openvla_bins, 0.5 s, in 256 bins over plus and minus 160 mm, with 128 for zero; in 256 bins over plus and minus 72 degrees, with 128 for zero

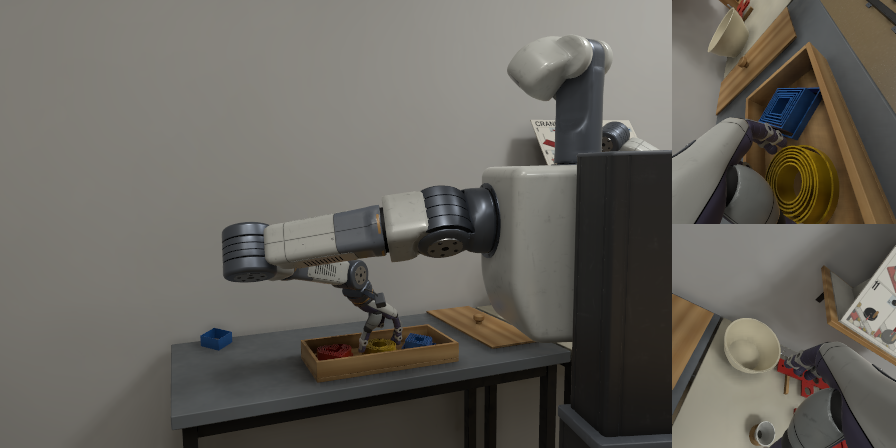R 657 -26 1367, 3 99 11, -6 -11 99, 96, tips 15 -12 123, 21 106 124, 4 106 125, -13 107 122, -28 104 102. L 109 297 1263, -8 96 28, -84 9 -54, 91, tips 15 7 124, 24 -99 125, 6 -99 125, -10 -40 60, -22 -39 54. Base. Camera 1281, -3 -99 -11

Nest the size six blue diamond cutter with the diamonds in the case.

128 128 128 128 128 128 255 128 128 128 128 128 128 128 128 128 128 128 128 128 128 128 101 95 133 122 112 122 238 128 127 129 128 128 128 128 128 128 128 128 130 129 128 129 128 128 128
